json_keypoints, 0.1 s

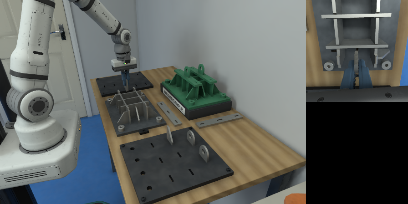R 403 269 110, 0 -1 -100, -98 -20 0, 6. Base. Camera 336 -709 527, 17 86 -48, 98 -22 -3
{"arm": {"points": [402.5, 269.8, 230.3, 415.1, 271.7, 110.3, 390.1, 266.5, 110.3]}, "base": [0.0, 0.0, 0.000]}

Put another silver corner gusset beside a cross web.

{"arm": {"points": [402.1, 271.6, 189.1, 411.9, 273.4, 69.1, 392.1, 270.5, 69.1]}}
